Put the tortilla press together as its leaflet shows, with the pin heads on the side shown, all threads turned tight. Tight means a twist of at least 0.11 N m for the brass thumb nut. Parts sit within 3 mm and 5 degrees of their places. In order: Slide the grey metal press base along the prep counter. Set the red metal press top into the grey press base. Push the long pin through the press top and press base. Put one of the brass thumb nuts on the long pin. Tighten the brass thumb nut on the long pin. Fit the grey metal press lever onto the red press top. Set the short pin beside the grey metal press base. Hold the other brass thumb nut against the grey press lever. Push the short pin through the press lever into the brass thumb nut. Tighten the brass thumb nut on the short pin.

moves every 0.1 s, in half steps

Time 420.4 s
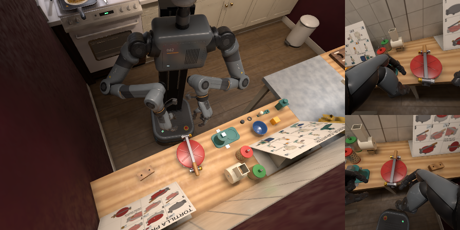C563 R514726352547580537498543410018t516523623i526570625m506544575r487540566e423718403 L547730359471595485430490571018t516477624i526430625m506457574r487460566e614723422

L493486510
hold
R500500500
hold
hold
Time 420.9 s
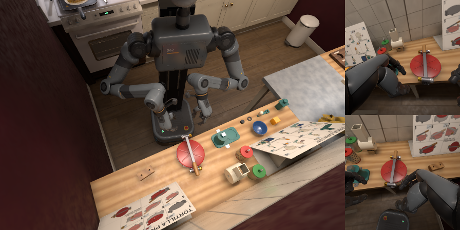C563 R515726352547580537498543410018t516523623i526570625m506544575r487540566e423718403 L546729359472595485430490571018t516477624i526430625m506457574r487460566e613724421

hold
hold
hold
hold
hold
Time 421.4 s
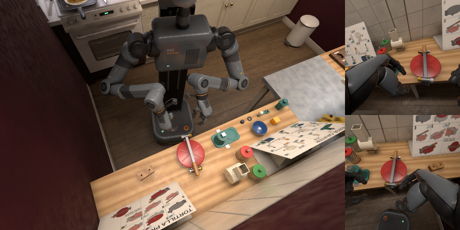C563 R515726352547580537498543410018t516523623i526570625m506544575r487540566e423718403 L546729359472595485430490571018t516477624i526430625m506457574r487460566e613724421

done
